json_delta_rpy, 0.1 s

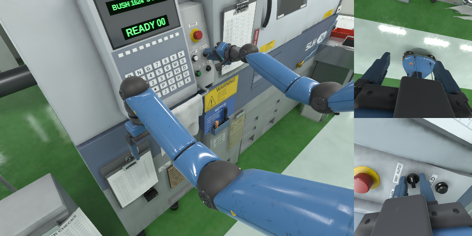R 891 -285 1248, 96 1 -27, -23 -50 -83, 28. L 683 215 1152, 0 0 -100, 0 -100 0, 94. Camera 235 408 1662, 62 -45 -64, -64 -76 -9

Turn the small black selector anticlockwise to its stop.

{"right": {"grip": 0.00}}
